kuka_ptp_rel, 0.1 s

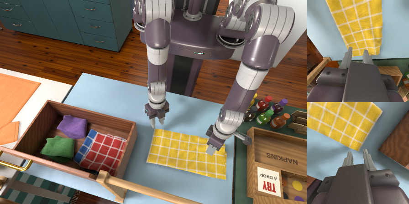R joints -22 48 21 104 0 -7 -21, 428 -40 885, 21 9 -97, 68 -73 8, 34. L joints 3 49 15 97 -1 10 -113, 492 212 914, 15 1 -99, -92 37 -13, 34. Torso joints 814. Base. Camera 810 39 1657, -53 -14 -84, -27 96 1

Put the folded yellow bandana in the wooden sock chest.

R: PTP_REL {A1 -0.22, A2 0.29, A3 -0.51, A4 -0.54, A5 5.47, A6 1.65, A7 -1.94}
L: PTP_REL {A1 -1.07, A2 0.68, A3 -0.41, A4 -1.13, A5 -1.88, A6 0.79, A7 -0.40}
